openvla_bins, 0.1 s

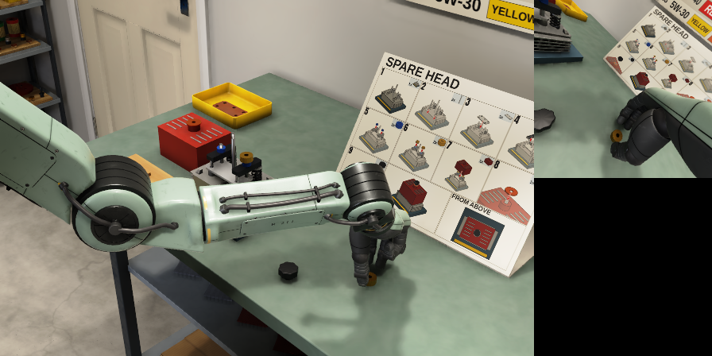R 176 154 1165, 0 85 53, 47 -47 75, 36, tips 19 28 149, 31 84 150, 8 83 150, -14 48 79. Base. Camera 785, 0 -85 -53

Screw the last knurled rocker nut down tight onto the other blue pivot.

128 132 130 128 128 128 58 128 128 128 128 126 128 128 128 128 128 128 128 128 128 128
